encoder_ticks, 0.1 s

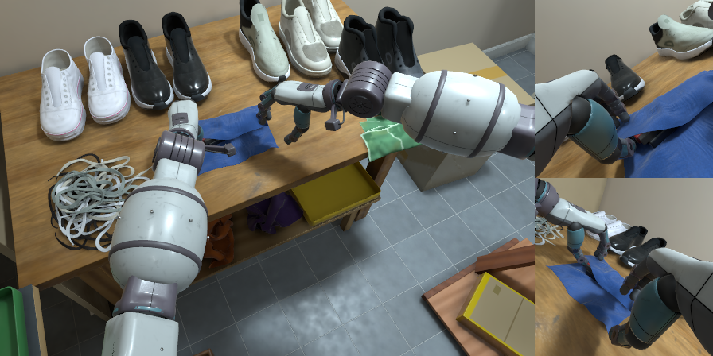R joints 62 33 -59 82 47 -35 21, 833 -69 831, 16 26 -95, 88 40 26, 58, tips 21 19 153, 30 97 155, 6 97 155. L joints 57 21 -44 66 16 -30 32, 938 117 792, 38 -12 -92, -90 16 -40, 30, tips 21 -33 153, 30 -83 154, 6 -84 155. Torso joints 521. Base. Camera 310 220 1495, 50 -25 -83, -43 -90 1
2754,2429,1378,2985,2587,1652,2282,58,21,19,153,30,97,155,6,97,155,2692,2289,1545,2802,2227,1708,2407,30,21,-33,153,30,-83,154,6,-84,155,521,0,0,2048

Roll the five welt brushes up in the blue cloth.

2754,2429,1378,2985,2587,1652,2282,57,21,19,153,30,96,155,6,97,155,2693,2289,1544,2801,2229,1709,2407,30,22,-33,154,30,-83,154,6,-83,155,520,0,0,2048
